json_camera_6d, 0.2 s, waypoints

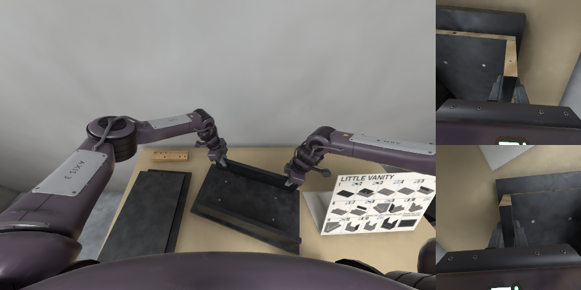R 325 168 673, 0 64 77, -34 72 -60, 18. L 36 87 741, 40 69 60, 35 -72 60, 18. Base. Head 0 50. Camera 1503, 0 -64 -77
{"right": {"position": [0.325, 0.168, 0.673], "rotation": [0.939, 0.264, -0.220, -0.344, 0.723, -0.600], "gripper": 0.018}, "left": {"position": [0.036, 0.087, 0.741], "rotation": [-0.847, 0.030, 0.530, 0.347, -0.724, 0.596], "gripper": 0.018}, "base": [0.000, 0.000, 0.000], "head": [-0.001, 0.871]}

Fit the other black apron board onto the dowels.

{"right": {"position": [0.323, 0.163, 0.674], "rotation": [0.939, 0.265, -0.220, -0.345, 0.723, -0.599], "gripper": 0.000}, "left": {"position": [0.034, 0.085, 0.741], "rotation": [-0.853, 0.035, 0.521, 0.338, -0.723, 0.603], "gripper": 0.000}, "base": [0.000, 0.000, -0.001], "head": [-0.004, 0.874]}
